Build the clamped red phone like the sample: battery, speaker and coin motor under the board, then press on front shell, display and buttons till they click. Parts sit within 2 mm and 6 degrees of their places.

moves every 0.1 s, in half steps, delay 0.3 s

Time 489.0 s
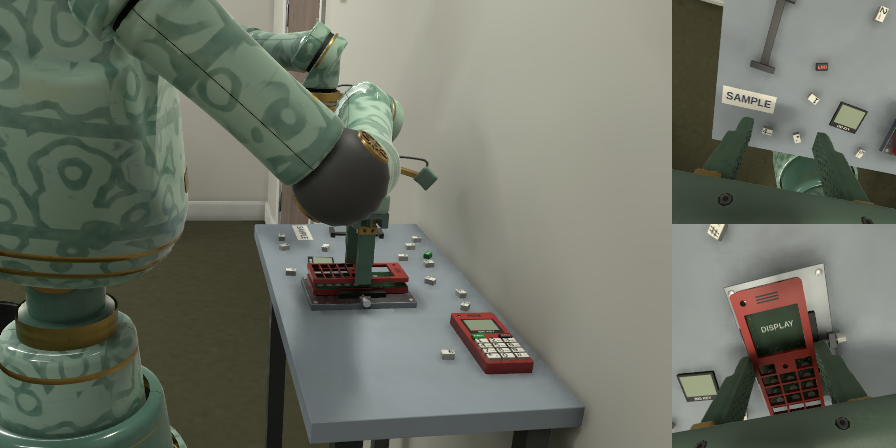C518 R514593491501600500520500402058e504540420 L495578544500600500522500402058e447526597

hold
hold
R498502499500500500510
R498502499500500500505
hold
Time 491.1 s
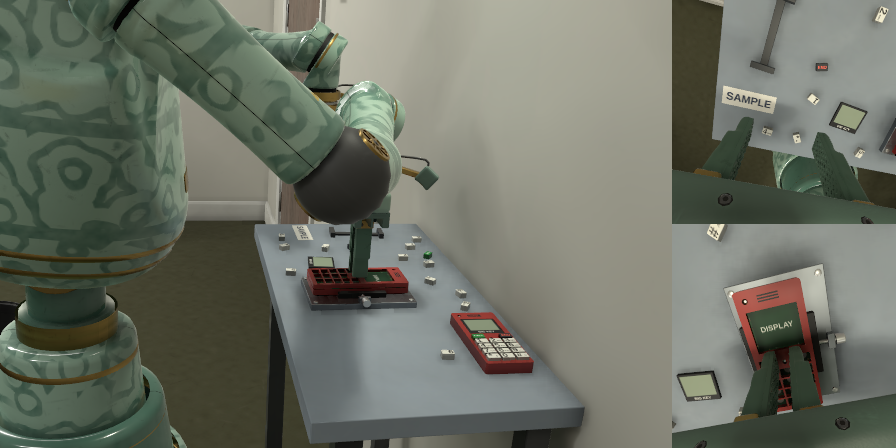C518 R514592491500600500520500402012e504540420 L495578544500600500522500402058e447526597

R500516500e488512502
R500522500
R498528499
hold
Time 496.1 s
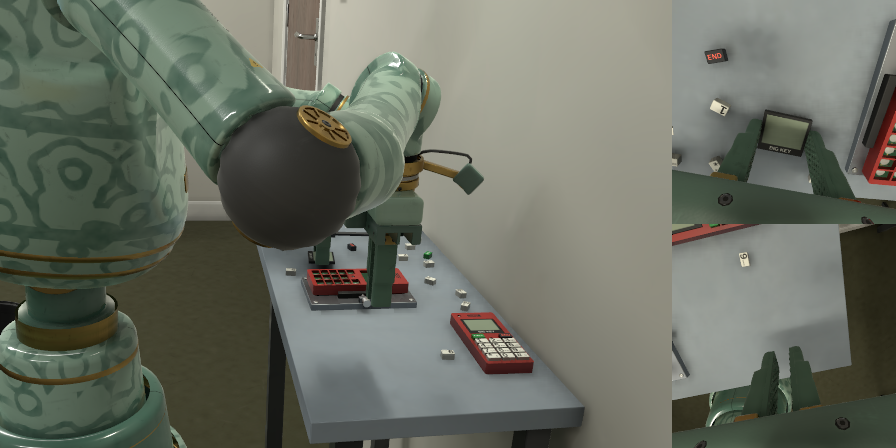C518 R517578436500600500520500402012e495527368 L501598520500600502509502400043e458543577

L563490422500490500500
L567502417500488500500
L557506426498490499500e540506419
L542506446499492497500e522506437
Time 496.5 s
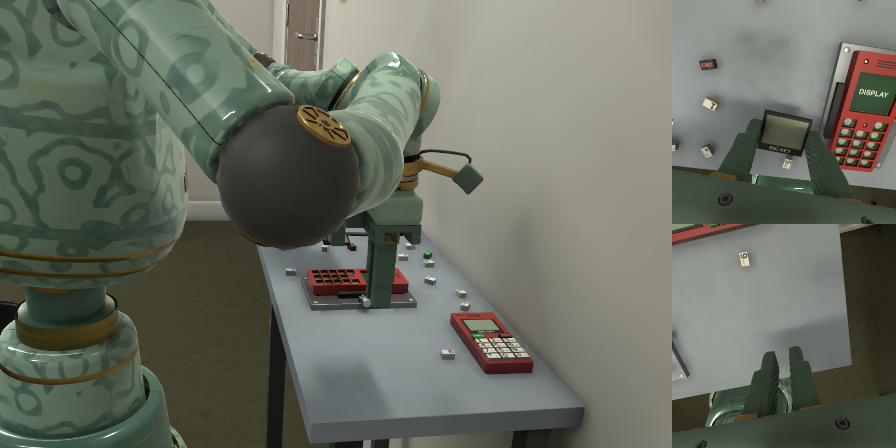C518 R517578436500600500520500402012e495527368 L507588512500600501513501401043e469539571

L524506469
L509502489
hold
hold
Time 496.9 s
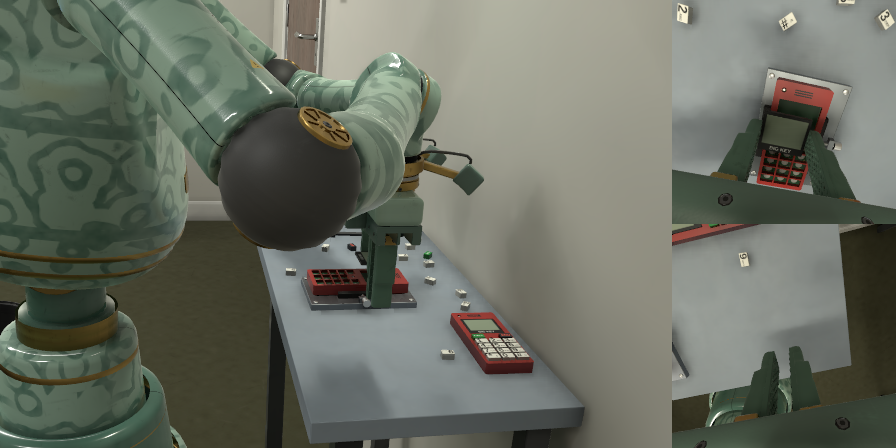C518 R517578436500600500520500402012e495527368 L520589497499600502521502402043e478539554

hold
hold
L498510499
L498522499
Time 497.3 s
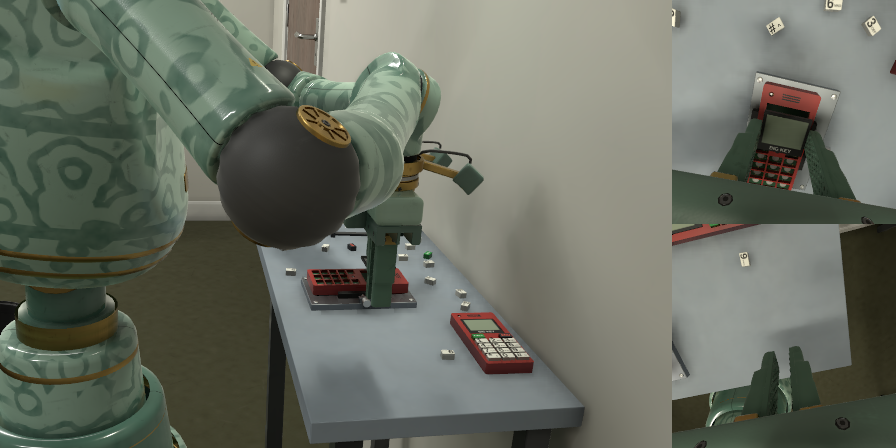C518 R517578436500600500520500402012e495527368 L521589496500600501521501402043e479539552

L498520499500498500500
L498512499
L500510500
L500508500
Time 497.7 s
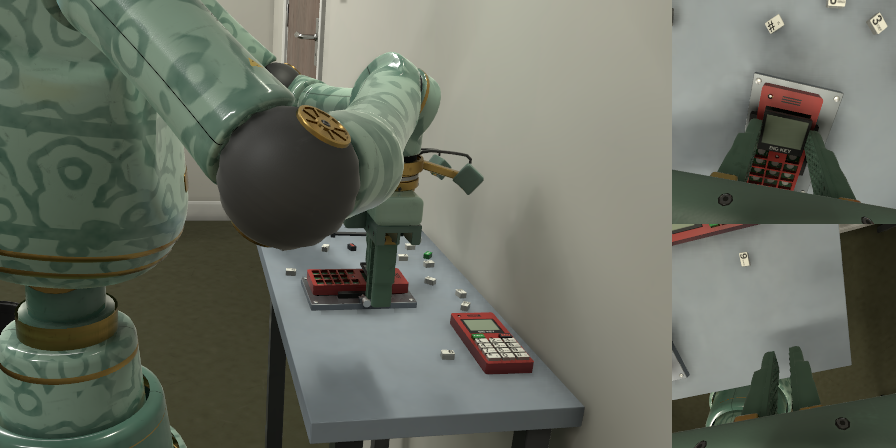C518 R517578436500600500520500402012e495527368 L521592496500600501521501402043e478540552

L500504500
hold
hold
L500502500500500500510
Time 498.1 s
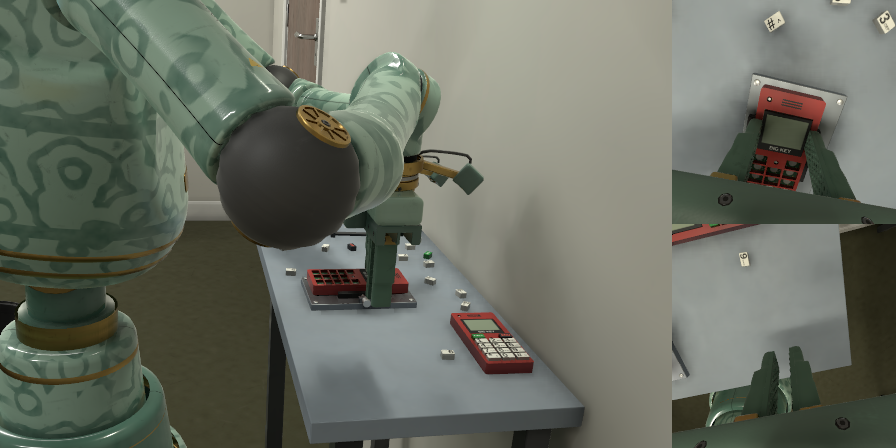C518 R517578436500600500520500402012e495527368 L521594496500600501522501402043e477541551

L500502500500500500506
hold
hold
L498498499
L498492499
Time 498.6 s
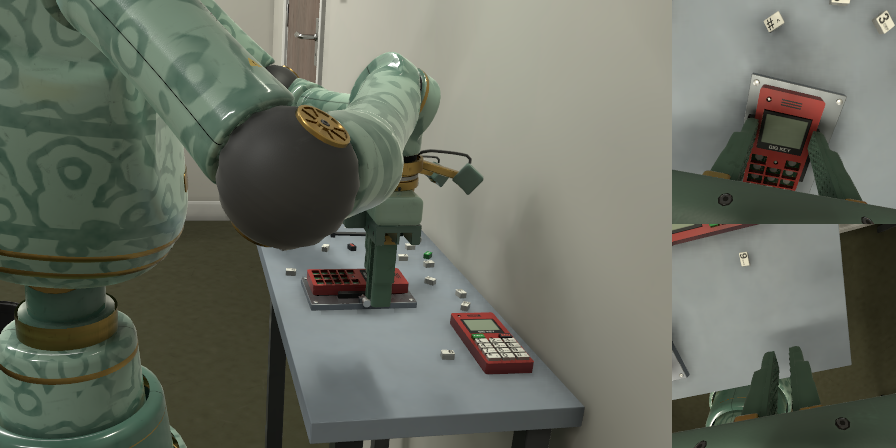C518 R517578436500600500520500402012e495527368 L521594495500600501522501402049e477541551

L499490502
L501494503500498500500
hold
hold
L498498499500498500463
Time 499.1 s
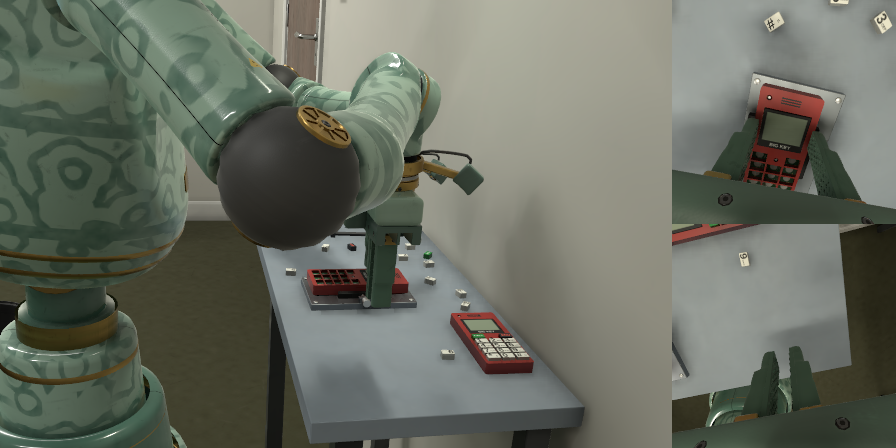C518 R517578436500600500520500402012e495527368 L521593496500600501522501402049e478541551

hold
hold
hold
L500502500
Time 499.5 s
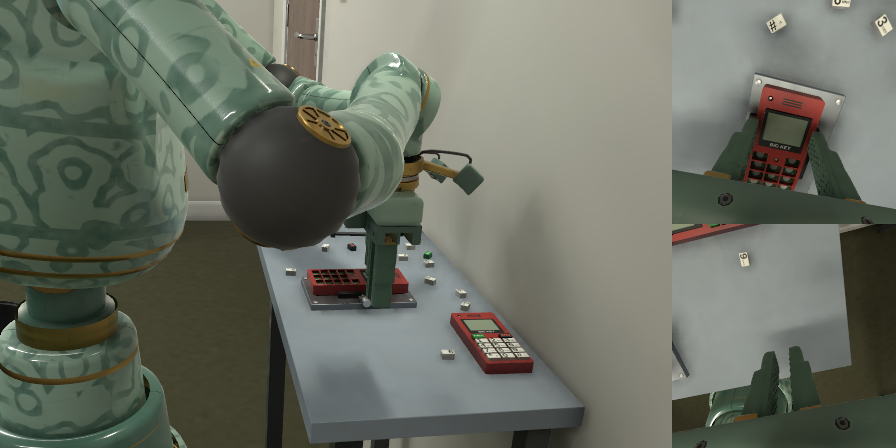C518 R517578436500600500520500402012e495527368 L521593496499600501523501403044e478541551

L500506500
L498512499
L498518499
L497524501
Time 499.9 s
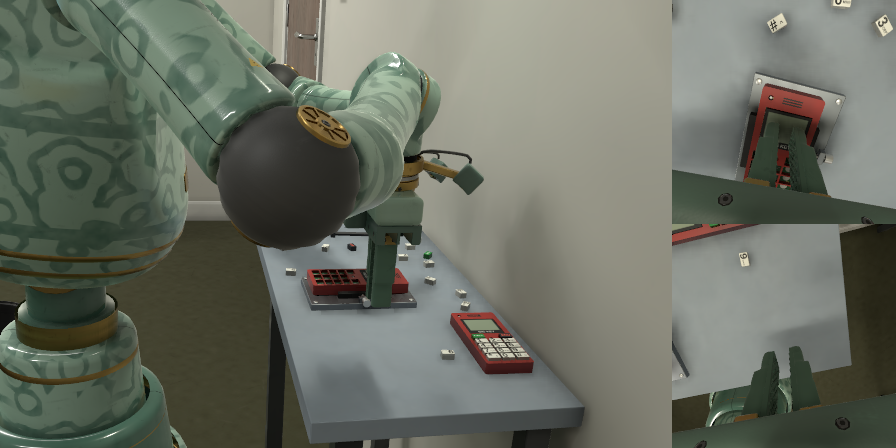C518 R517578436500600500520500402012e495527368 L521593496500600501524502403012e478541551

L497524501
hold
hold
hold
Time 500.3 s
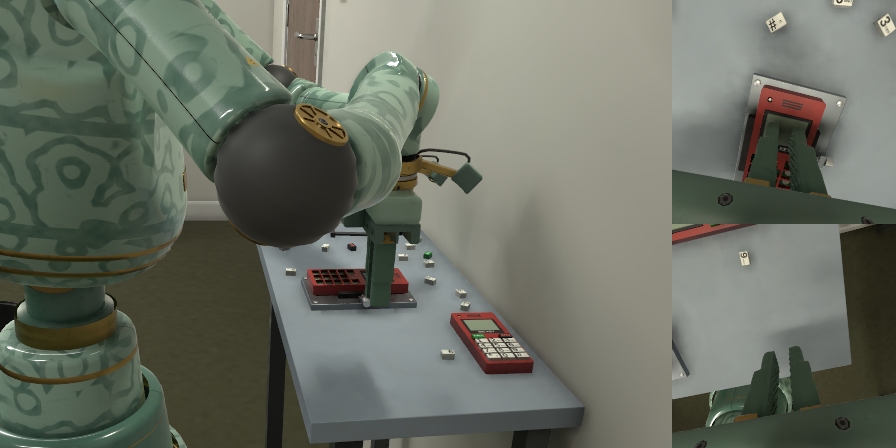C518 R517578436500600500520500402012e495527368 L521594496500600501524501403012e477541551

R504498491 L499492502
R507496479 L499466502500500500500
R507496466 L505458513499500497500
R504498458 L509472532500500496510
